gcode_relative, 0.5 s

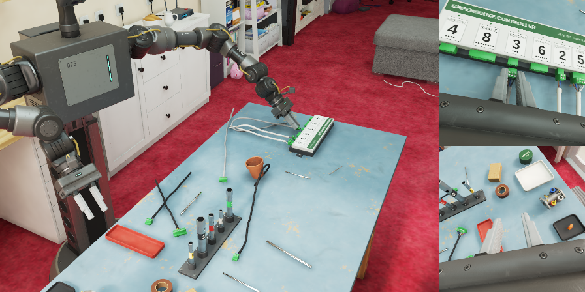R 564 -301 200, 71 0 -71, 0 -100 0, 33. L 538 703 38, 69 17 -71, 24 -97 0, 15. Base. Camera 1446 -748 966, -59 62 -52, 74 68 -2

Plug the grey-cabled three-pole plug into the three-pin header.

T2 G91 G1 X4.4 Y2.4 Z-1.1 A0.0 B0.0 C0.0 S0.0
